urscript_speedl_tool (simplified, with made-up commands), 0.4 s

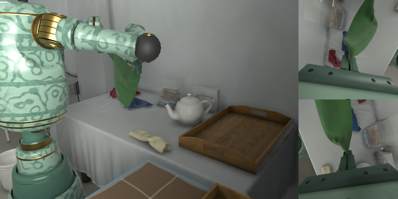R -62 237 1173, 1 90 43, 69 -32 65, 2. L -193 188 1298, 39 89 24, -60 44 -67, 2. Base. Camera 495, -1 31 95, 100 5 0

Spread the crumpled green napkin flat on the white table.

right: speedl(in_tool([-0.034, 0.017, -0.033, -0.12, -0.25, -0.06]), a=5)
right: rq_move(255)
left: speedl(in_tool([0.032, 0.006, 0.033, -0.02, -0.04, 0.01]), a=5)
left: rq_move(255)
set_base([0.000, 0.000, 0.000])
